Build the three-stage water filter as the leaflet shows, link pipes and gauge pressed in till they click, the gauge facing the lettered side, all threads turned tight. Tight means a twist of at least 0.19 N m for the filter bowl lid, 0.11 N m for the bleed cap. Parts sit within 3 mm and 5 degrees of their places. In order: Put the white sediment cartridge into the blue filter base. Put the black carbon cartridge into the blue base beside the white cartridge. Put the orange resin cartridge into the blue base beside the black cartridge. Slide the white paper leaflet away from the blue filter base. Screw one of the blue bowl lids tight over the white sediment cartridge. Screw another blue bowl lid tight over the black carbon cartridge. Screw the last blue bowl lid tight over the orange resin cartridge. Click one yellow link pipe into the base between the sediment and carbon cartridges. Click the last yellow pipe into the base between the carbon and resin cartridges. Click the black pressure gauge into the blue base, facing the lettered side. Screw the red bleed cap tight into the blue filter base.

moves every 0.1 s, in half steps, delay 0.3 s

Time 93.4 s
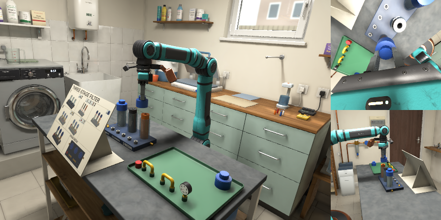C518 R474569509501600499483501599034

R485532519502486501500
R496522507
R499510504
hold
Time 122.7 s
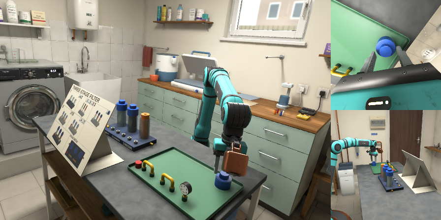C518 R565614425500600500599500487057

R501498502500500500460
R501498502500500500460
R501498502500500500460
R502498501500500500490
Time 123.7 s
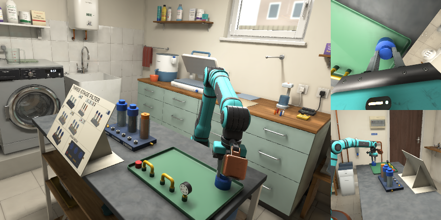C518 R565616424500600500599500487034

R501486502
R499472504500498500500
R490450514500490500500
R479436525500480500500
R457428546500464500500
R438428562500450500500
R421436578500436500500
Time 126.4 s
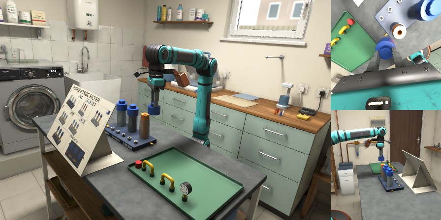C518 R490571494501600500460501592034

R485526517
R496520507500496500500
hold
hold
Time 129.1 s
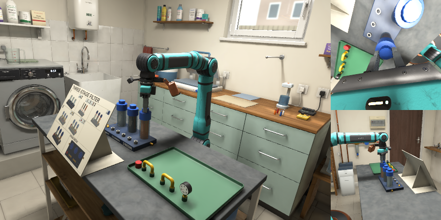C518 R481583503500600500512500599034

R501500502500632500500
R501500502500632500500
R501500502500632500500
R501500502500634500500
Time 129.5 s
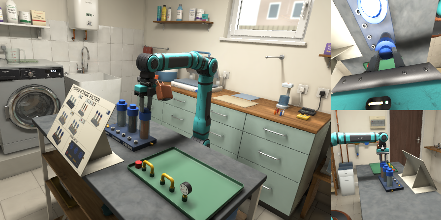C518 R481583503500600500578500563034

R501500502500634500500
R501500502500632500500
R501500502500632500500
R501500502500632500500
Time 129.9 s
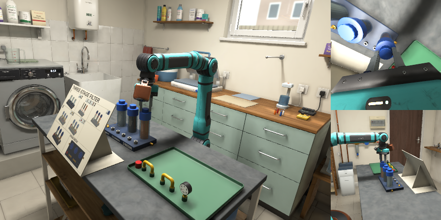C518 R481583503500600500599500489034

R501500502500632500500
R501500502500632500500
R501500502500632500500
R501500502500634500500
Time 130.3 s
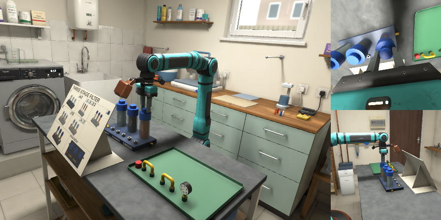C518 R481583503500600500563500422034

R501500502500634500500
R501500502500634500500
R501500502500632500500
R501500502500632500500
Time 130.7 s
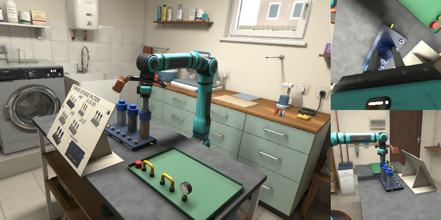C518 R481584503500600500490500400034

R501500502500632500500
R501500502500632500500
R501500502500632500500
R501500502500632500500
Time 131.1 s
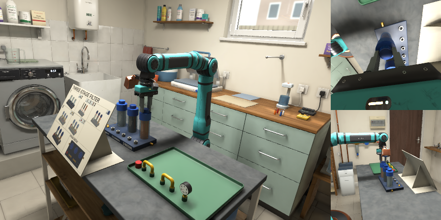C518 R481584503500600500423500437034

R501500502500626500500
R501500502500590500500
hold
hold
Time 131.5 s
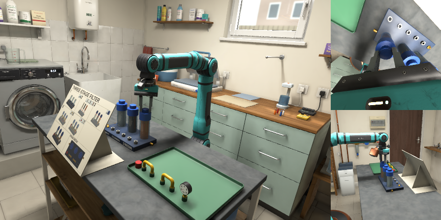C518 R481584503500600500400500509034

hold
hold
R501500502500502500512
hold
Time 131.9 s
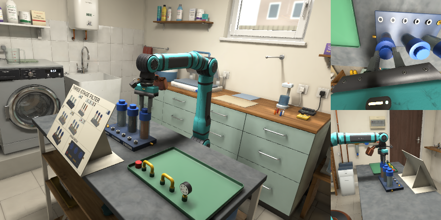C518 R481584503500600500412500547034

hold
hold
R502496501499474502500
R502496501499430502500
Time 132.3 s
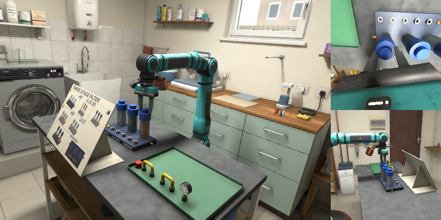C518 R481584503500600500412500547046

R502494501500388500500
R501496502500366500500
R501496502500360500500
R503498503500358500500
R503496503500360500500
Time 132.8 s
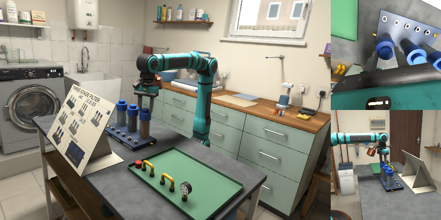C518 R481584503500600500404500527046

R501498502499360502500
R501496502498360501500
R501496502498360501500
R501496502500360500500
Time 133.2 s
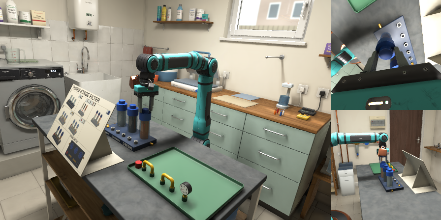C518 R481584503501600500421501438046

R501498502500360500500
R501498502500358500500
R503498503498358499500
R503496503498360499500
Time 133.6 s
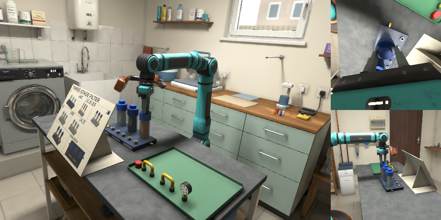C518 R481584503500600500482500402046

R501496502498360499500
R501496502498360499500
R501498502498360499500
R501498502498360499500
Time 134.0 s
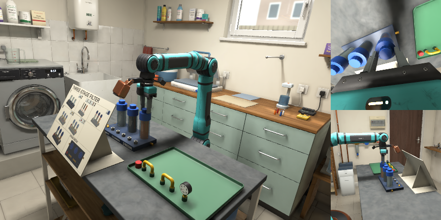C518 R481584503500600501562500421046

R501498502500360500500
R501498502500360500500
R501498502500360500500
R501498502500384500500
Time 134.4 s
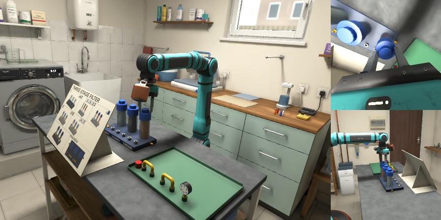C518 R481584503500600500600500503046

R501496502500428500500
hold
hold
hold
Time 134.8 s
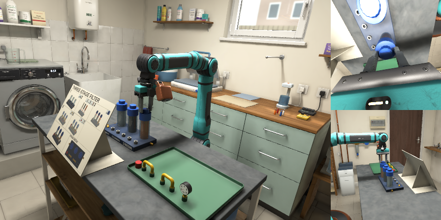C518 R481584503500600500566500575046

R501498502500502500460
R501498502500502500460
R501498502500500500464
hold
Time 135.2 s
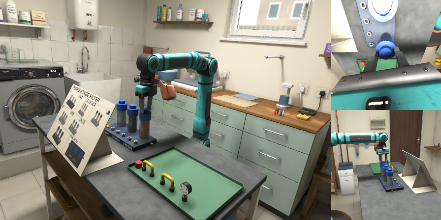C518 R481584503500600500556500583046

R501498502500508500500
R501498502500546500500
R501498502500592500500
R501498502500626500500
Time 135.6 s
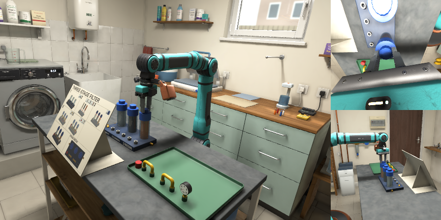C518 R481584503500600500556500583034

R501498502500638500500
R501498502500640500500
R501498502500640500500
R501498502500640500500
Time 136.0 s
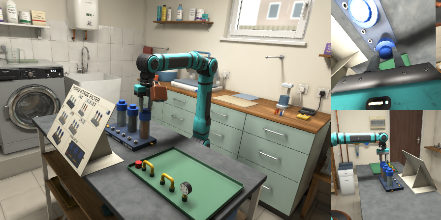C518 R481584503500600500590500543034

R501498502498640499500
R501498502498640499500
R501498502500642500500
R501498502500642500500
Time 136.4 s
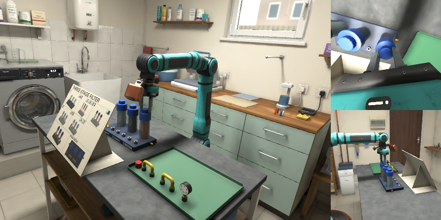C518 R481584503500600500593500462034

R501498502500640500500
R501498502500640500500
R501498502500640500500
R501498502500640500500
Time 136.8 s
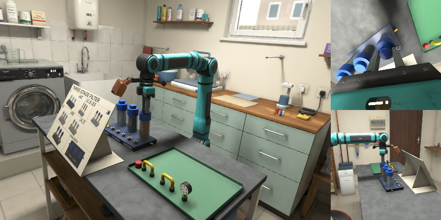C518 R481584503500600500534500406034

R501498502500640500500
R501498502500640500500
R501498502500642500500
R501498502500642500500
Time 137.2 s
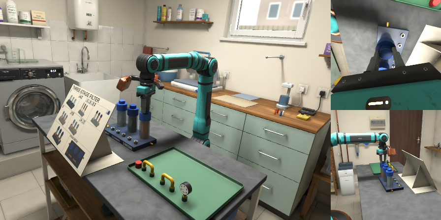C518 R481584503500600500453500412034

R501498502500640500500
R501498502500640500500
R501498502500632500500
R501498502500594500500
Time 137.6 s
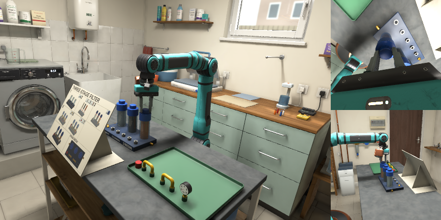C518 R481584503500600500403500476034

R501498502500550500512
hold
hold
hold
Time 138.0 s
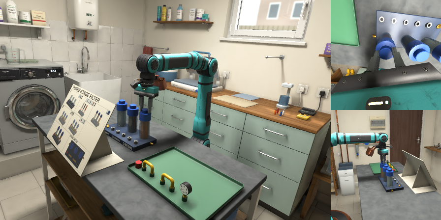C518 R481584503500600500410500545035

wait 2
R501498502500452500500
R501498502500406500500
R501498502500368500500
R502496501499360502500
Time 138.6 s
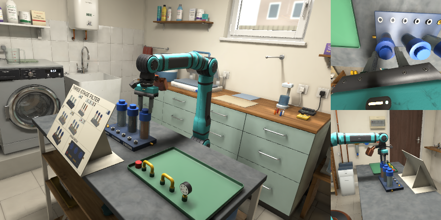C518 R481584503500600500412500547046

R504496501499360502500
R504496501499360502500
R503498503500360500500
R501498502500360500500
